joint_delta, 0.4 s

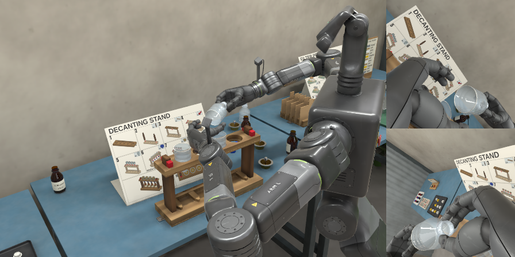R joints 86 73 -91 134 -139 12 -40, 399 -86 359, 1 99 -12, 98 -3 -19, 17, tips 15 30 124, 24 62 125, 6 60 125, -10 43 56, -22 42 51. L joints 62 72 -71 136 21 -11 155, 382 74 359, 0 -100 0, -98 0 17, 72, tips 15 -3 125, 24 -90 125, 6 -90 126, -10 -40 66, -21 -39 60. Torso joints 338. Base. Camera -87 1074 910, 42 -79 -45, -89 -45 -4

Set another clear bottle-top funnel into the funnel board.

R238438732529332544614485t501515496i499493498m500492497r500500500l500500500 L497500501500497501501500t500500500i500500500m500500500r500500499l500500500 B500500500
